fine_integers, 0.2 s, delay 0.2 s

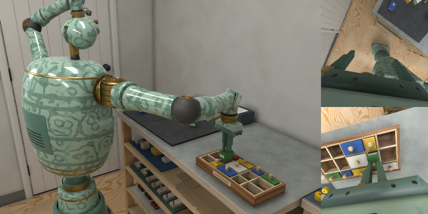R 365 -570 106, 0 -1 -100, 33 94 -1, 13. L 287 239 485, 10 0 -100, 0 -100 0, 110. Base. Camera -637 -1042 680, 72 60 -34, 63 -77 -1
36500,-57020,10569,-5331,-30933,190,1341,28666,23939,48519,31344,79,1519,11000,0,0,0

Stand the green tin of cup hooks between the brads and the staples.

36464,-56973,10247,-5463,-30908,188,33,28656,23944,48519,31341,80,1518,11000,-7,-2,-1
